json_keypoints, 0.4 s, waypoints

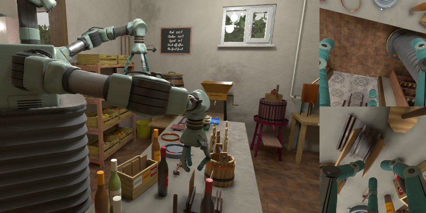R 537 -325 154, 0 0 -100, -74 67 0, 34, tips 0 -25 146, 22 13 147, -22 13 147. L 540 285 474, 0 0 -100, 0 -100 0, 142, tips 0 82 147, 71 -41 147, -71 -41 147. Base. Camera 124 -932 536, 40 89 -22, 91 -41 2
{"right": {"points": [537.0, -325.3, 274.0, 557.3, -343.1, 153.9, 517.2, -306.7, 154.0], "thumb": [0.0, -25.2, 146.5], "index": [21.6, 12.5, 146.7], "middle": [-21.6, 12.9, 146.7]}, "left": {"points": [540.6, 284.8, 594.3, 540.4, 203.8, 474.3, 540.3, 365.9, 474.2], "thumb": [0.0, 82.0, 146.6], "index": [71.1, -41.0, 146.5], "middle": [-71.1, -41.1, 146.5]}, "base": [0.0, 0.0, 0.000]}

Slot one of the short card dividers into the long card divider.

{"right": {"points": [537.8, -323.5, 262.0, 553.9, -337.5, 141.9, 522.2, -308.8, 142.0], "thumb": [0.0, -20.2, 144.5], "index": [14.6, 8.5, 143.7], "middle": [-15.6, 8.9, 143.7]}, "left": {"points": [540.9, 285.3, 594.6, 540.8, 204.2, 474.7, 540.8, 366.3, 474.6]}, "base": [-0.1, 0.0, 0.000]}
